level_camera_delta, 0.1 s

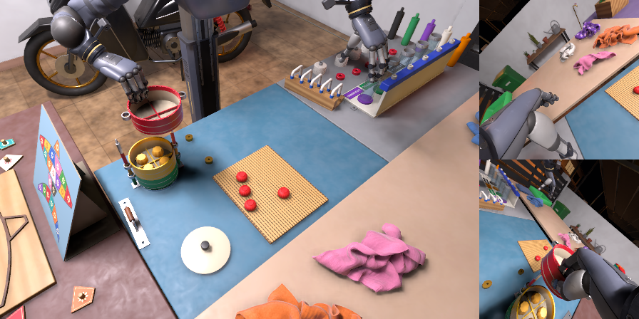R -272 519 676, 24 97 -8, 91 -25 -32, 0, tips 17 40 123, 21 54 126, 3 47 124, -13 46 121, -28 51 109. L 341 475 747, 0 100 0, -56 0 83, 96, tips 15 12 123, 21 -106 124, 4 -106 125, -13 -107 122, -28 -104 102. Base. Camera 818, 1 76 65, 100 -1 0

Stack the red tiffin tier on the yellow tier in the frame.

R460509495500502500501t498535480i499475487m502490494r501497498l499498499 L500500500500500500500 B500500500
